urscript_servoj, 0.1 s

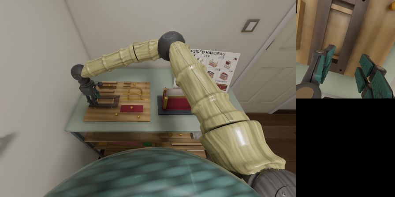R joints 96 1 70 85 98 71 2, 690 252 84, 0 0 -100, -98 17 0, 53. Torso joints 704. Base. Head -10 51. Camera 125 -13 727, 62 -11 -78, -17 -99 0
servoj([1.6692, 0.0099, 1.2192, 1.4788, 1.7080, 1.2345, 0.0307])
rq_move(135)
set_torso([0.704])
set_base([0.000, 0.000, 0.0000])
set_head([-0.1733, 0.8891])

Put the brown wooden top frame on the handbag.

servoj([1.6485, 0.0368, 1.1925, 1.5074, 1.6799, 1.2041, 0.0376])
rq_move(160)
set_base([0.000, 0.000, 0.0002])
